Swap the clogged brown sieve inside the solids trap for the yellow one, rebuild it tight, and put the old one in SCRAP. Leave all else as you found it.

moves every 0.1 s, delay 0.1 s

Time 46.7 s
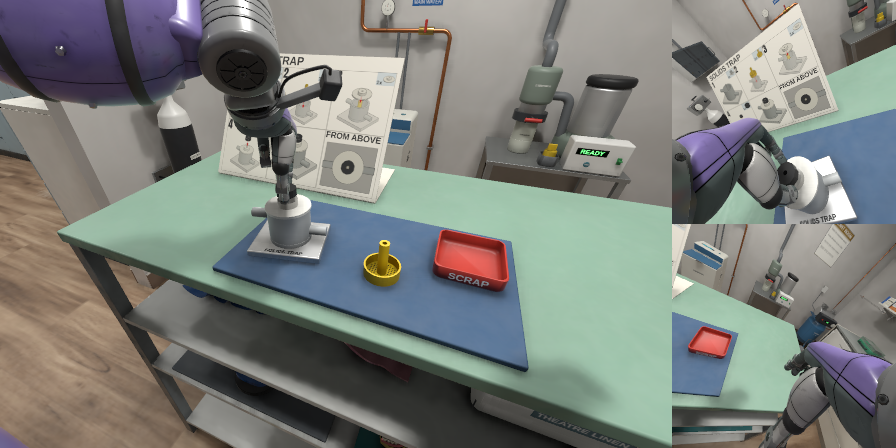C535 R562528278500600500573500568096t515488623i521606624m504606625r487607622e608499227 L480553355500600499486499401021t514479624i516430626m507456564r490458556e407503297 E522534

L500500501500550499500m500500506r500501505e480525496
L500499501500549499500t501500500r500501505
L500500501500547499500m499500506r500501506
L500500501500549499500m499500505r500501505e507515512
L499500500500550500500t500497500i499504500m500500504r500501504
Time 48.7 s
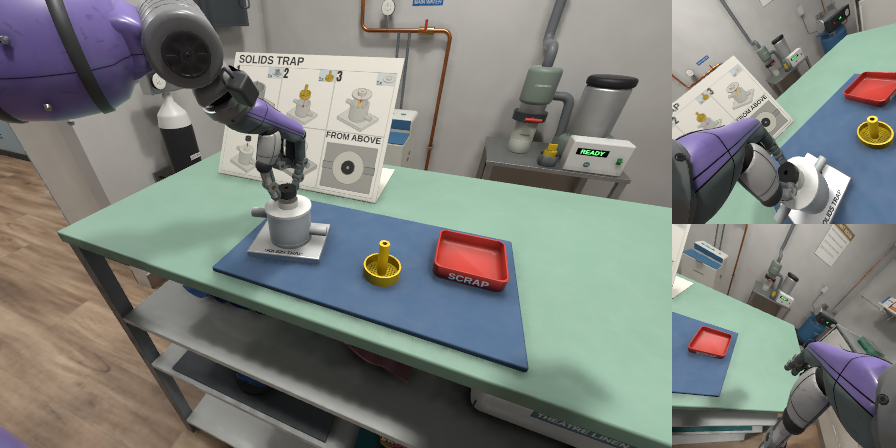C535 R562528278500600500573500568096t515488623i521606624m504606625r487607622e608499227 L480553356500600499457499410014t514474624i516434625m506456566r490459558e405504296 E522534

L501500500500444501500e539471512
L501500500501443501500m500499498r500499498
L501500500501443501500e552480516
L501500500500454501500t502494499i501506499
L501500500500473501500t501499500i500501500m500501501r500501501
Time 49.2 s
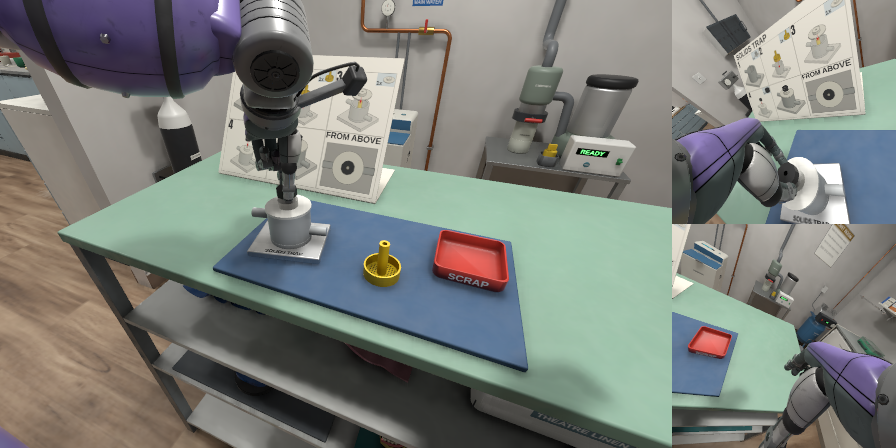C535 R562528278500600500573500568096t515488623i521606624m504606625r487607622e608499227 L480553356501600500552500415014t514474624i515434625m506455564r490458556e426493303 E522534

L501500500500501500500t501501500i500499500
L500500500500531500500t501501500i500498500e471511494
L500500500500550500500t501502500i500498500
L500500500500556500500t500503500i500498500
L500500500500556500500t500505500i500495500m500500503r500500503
